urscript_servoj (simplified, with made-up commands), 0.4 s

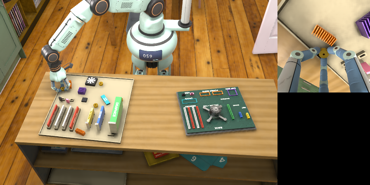R joints 49 59 66 5 53 -69, 415 -487 22, 1 1 -100, 95 30 1, 21, tips 0 -18 147, 16 9 147, -17 10 147. Torso joints 320. Base. Camera 1474 85 1176, -67 -9 -74, -8 100 -4
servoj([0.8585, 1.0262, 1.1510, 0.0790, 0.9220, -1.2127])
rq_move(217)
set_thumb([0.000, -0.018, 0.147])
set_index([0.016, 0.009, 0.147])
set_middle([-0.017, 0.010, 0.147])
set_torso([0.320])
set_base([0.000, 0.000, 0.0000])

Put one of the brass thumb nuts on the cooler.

servoj([0.8585, 1.0210, 1.1533, 0.0790, 0.9247, -1.2124])
rq_move(247)
set_thumb([0.000, -0.012, 0.144])
set_index([0.009, 0.005, 0.143])
set_middle([-0.009, 0.005, 0.143])
